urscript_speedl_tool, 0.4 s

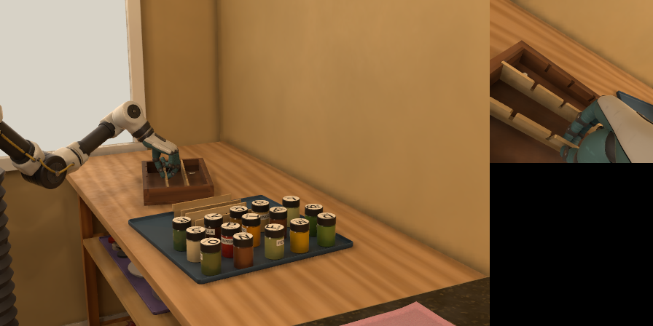R -250 589 2041, 1 100 1, 100 -1 9, 1, tips 14 37 124, 20 52 124, 6 54 125, -10 40 66, -21 39 60. Base. Camera 637, 0 26 96, 100 1 0

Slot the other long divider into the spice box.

speedl(in_tool([0.000, 0.000, 0.000, 0.00, 0.00, 0.00]), a=5)
rq_move(239)
set_thumb([-0.004, -0.035, 0.008])
set_index([-0.002, 0.032, 0.011])
set_middle([0.001, 0.017, 0.004])
set_ring([0.000, 0.000, 0.000])
set_little([0.000, 0.000, 0.000])
set_base([0.000, 0.000, 0.000])
